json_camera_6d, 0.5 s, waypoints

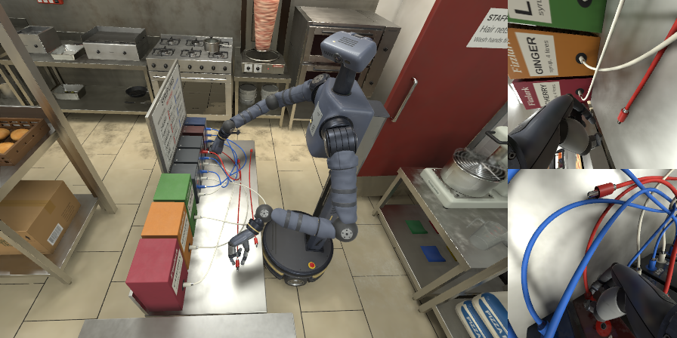R -271 -121 1483, -74 9 66, 7 100 -6, 2, tips 15 35 124, 16 59 126, 7 45 63, -10 43 56, -22 42 51. L -63 372 947, -1 100 -5, 100 1 7, 9, tips 16 -30 124, 15 -64 125, 6 -43 74, -10 -40 66, -22 -39 59. Base. Camera 1002, 6 -71 -70
{"right": {"position": [-0.271, -0.121, 1.483], "rotation": [0.667, -0.003, 0.745, 0.070, 0.996, -0.058], "gripper": 0.002, "thumb": [0.015, 0.035, 0.124], "index": [0.016, 0.059, 0.126], "middle": [0.007, 0.045, 0.063], "ring": [-0.010, 0.043, 0.056], "little": [-0.022, 0.042, 0.051]}, "left": {"position": [-0.063, 0.372, 0.947], "rotation": [-0.074, 0.045, 0.996, 0.997, 0.011, 0.074], "gripper": 0.009, "thumb": [0.016, -0.030, 0.124], "index": [0.015, -0.064, 0.125], "middle": [0.006, -0.043, 0.074], "ring": [-0.010, -0.040, 0.066], "little": [-0.022, -0.039, 0.059]}, "base": [0.000, 0.000, 0.000]}

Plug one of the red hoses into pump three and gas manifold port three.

{"right": {"position": [-0.289, -0.126, 1.479], "rotation": [0.661, -0.050, 0.749, 0.136, 0.989, -0.054], "gripper": 0.000, "thumb": [0.019, 0.074, 0.103], "index": [0.024, 0.018, 0.100], "middle": [0.007, 0.045, 0.063], "ring": [-0.010, 0.043, 0.056], "little": [-0.022, 0.042, 0.051]}, "left": {"position": [-0.064, 0.372, 0.947], "rotation": [-0.073, 0.045, 0.996, 0.997, 0.010, 0.073], "gripper": 0.009, "thumb": [0.016, -0.030, 0.124], "index": [0.015, -0.064, 0.125], "middle": [0.006, -0.043, 0.073], "ring": [-0.010, -0.040, 0.066], "little": [-0.021, -0.039, 0.059]}, "base": [0.000, 0.000, 0.000]}
